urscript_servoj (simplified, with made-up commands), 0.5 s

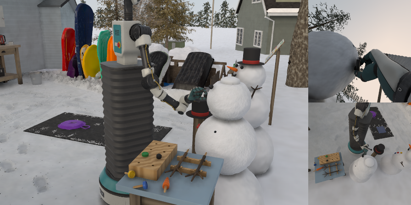R joints -7 22 58 -98 -98 120, 272 -549 966, -6 -100 -7, 14 -8 99, 5, tips 16 33 124, 16 60 125, 7 45 62, -10 43 56, -22 42 51. Torso joints 460. Base. Camera -892 -1946 1451, 47 84 -28, 87 -49 0
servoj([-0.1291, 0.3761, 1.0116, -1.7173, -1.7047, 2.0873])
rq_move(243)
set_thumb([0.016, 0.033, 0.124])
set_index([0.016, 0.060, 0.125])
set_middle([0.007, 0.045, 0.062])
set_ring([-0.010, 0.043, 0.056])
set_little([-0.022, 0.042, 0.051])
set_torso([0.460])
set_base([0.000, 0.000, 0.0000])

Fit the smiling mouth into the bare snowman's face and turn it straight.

servoj([-0.1199, 0.3696, 1.0106, -1.7243, -1.7042, 2.0794])
rq_move(255)
set_thumb([0.017, 0.049, 0.119])
set_index([0.019, 0.046, 0.120])
set_ring([-0.011, 0.042, 0.056])
set_little([-0.021, 0.041, 0.051])
set_base([0.000, 0.000, -0.0006])
